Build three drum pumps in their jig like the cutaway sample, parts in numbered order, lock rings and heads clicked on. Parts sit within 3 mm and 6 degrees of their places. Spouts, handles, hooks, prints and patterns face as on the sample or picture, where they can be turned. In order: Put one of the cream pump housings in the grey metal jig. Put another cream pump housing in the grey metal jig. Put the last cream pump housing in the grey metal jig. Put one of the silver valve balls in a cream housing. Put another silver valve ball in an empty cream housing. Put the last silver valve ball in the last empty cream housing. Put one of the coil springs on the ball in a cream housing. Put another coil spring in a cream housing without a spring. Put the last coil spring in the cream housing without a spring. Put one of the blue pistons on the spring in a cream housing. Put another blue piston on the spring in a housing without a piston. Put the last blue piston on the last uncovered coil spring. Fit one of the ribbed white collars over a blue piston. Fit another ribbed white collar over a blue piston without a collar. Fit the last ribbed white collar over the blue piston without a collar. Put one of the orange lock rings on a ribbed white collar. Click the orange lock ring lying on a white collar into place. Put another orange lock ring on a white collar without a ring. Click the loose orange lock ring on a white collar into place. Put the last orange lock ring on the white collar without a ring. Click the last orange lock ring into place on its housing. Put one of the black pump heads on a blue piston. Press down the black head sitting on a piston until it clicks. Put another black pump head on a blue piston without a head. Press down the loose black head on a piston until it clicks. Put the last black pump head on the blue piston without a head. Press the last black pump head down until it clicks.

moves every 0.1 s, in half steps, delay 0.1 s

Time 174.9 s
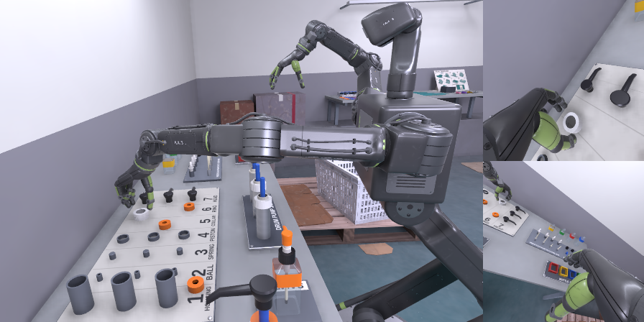C519 R543522541500600500402500519096t515488623i521606624m504606625r487607622l472604602e631506561 L420592438500600500592500462054t515488624i524419625m506419625r490460566l479461559e508537390

hold
L499516497
L499534497
L500534500
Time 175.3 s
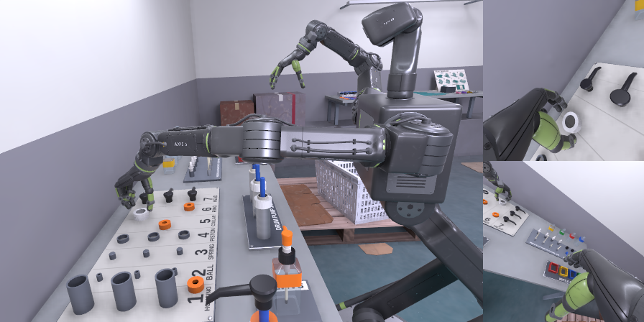C519 R543522541500600500402499519096t515488623i521606624m504606625r487607622l472604602e631506561 L420596438500600500592500462054t515488624i524419625m506419625r490460566l479461559e508540390

L500520500
L503510499
hold
hold
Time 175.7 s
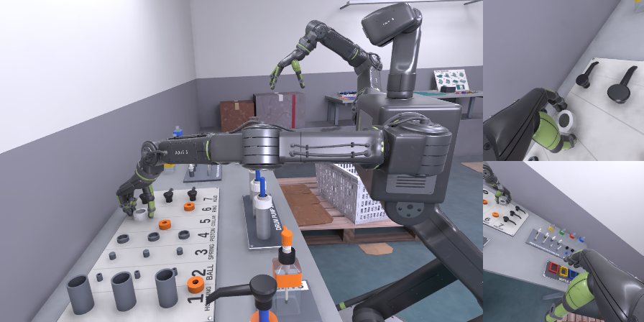C519 R543522541500600500402500519096t515488623i521606624m504606625r487607622l472604602e631506561 L420599438500600500592500462054t515488624i524419625m506419625r490460566l479461559e508542391

hold
Lt500495500i500505500m500505500
L502496497
Lt500495500i500505500
Lt500496500i500505500m500504500
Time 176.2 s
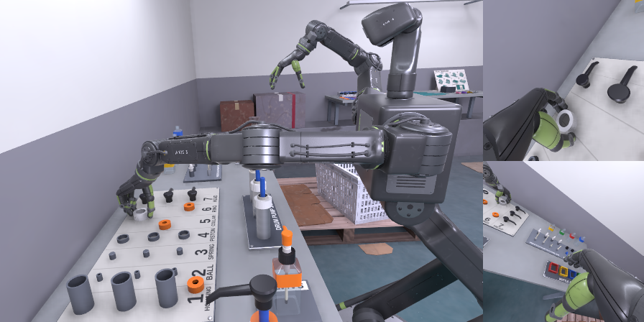C519 R543522541500600500402500519096t515488623i521606624m504606625r487607622l472604602e631506561 L420599438500600500592500462045t515483624i524423625m506423625r490460566l479461559e508541390

Lt500496500i500505500m500504500
Lt500496500i500505500m500504500
Lt500499500i500502500m500504500
Lt500501500i500499500m500504500
Lt500497500i499502500m500501500
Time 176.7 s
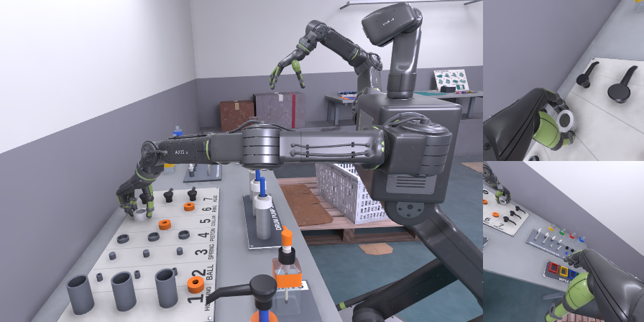C519 R543522541500600500402500519096t515488623i521606624m504606625r487607622l472604602e631506561 L420599438500600500592500462040t515482625i524427625m506428625r490460566l479461559e508541390

Lt501491498i499504499m500501499r500500498l500500499
L504494498t501489498i499505499m500501499r500500497l500500497
L514476500t500492498i500503499
L527452503t500493499i500505499m500503499r500500497
